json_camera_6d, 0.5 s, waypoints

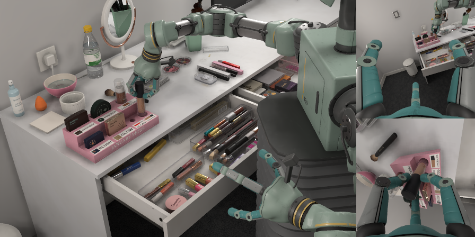R -124 -89 1663, -26 70 67, 1 70 -72, 24, tips 0 -21 146, 16 10 146, -18 10 146. L 130 127 1056, -65 -32 69, 70 -59 40, 142, tips 0 82 147, 71 -41 147, -71 -41 147. Base. Camera 953, -6 -83 -55
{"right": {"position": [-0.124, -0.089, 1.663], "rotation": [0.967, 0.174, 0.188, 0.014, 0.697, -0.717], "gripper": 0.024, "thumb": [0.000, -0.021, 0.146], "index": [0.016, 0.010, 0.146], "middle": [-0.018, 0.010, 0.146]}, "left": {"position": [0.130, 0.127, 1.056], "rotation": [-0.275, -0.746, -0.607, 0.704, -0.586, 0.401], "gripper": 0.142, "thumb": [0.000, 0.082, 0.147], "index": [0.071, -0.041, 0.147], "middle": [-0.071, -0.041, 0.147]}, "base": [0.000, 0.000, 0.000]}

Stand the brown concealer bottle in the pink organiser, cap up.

{"right": {"position": [-0.122, -0.077, 1.672], "rotation": [0.970, 0.162, 0.182, 0.016, 0.703, -0.711], "gripper": 0.010, "thumb": [-0.001, -0.006, 0.140], "index": [0.004, 0.003, 0.140], "middle": [-0.002, -0.002, 0.136]}, "left": {"position": [0.130, 0.127, 1.056], "rotation": [-0.275, -0.747, -0.605, 0.705, -0.585, 0.402], "gripper": 0.142, "thumb": [0.000, 0.082, 0.147], "index": [0.071, -0.041, 0.147], "middle": [-0.071, -0.041, 0.147]}, "base": [0.000, 0.000, 0.000]}
